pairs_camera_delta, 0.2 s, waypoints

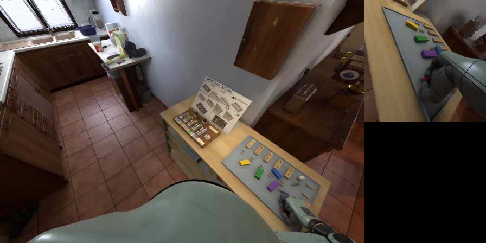R 525 465 640, 0 65 76, 22 -74 63, 6, tips 22 37 129, 24 71 130, 8 52 90, -13 48 80. Base. Camera 1614, 0 -65 -76

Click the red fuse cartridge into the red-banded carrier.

position x=+0 y=+1 z=+1 rotation rx=-0.1 ry=-0.4 rz=-0.1 grip=-4 thumb thumb_x=+0 thumb_y=+3 thumb_z=-1 index index_x=+0 index_y=-4 index_z=+0 middle middle_x=+0 middle_y=+0 middle_z=+0 ring ring_x=+0 ring_y=+0 ring_z=+0 | base forward=+0 left=+0 turn_left=+0.0
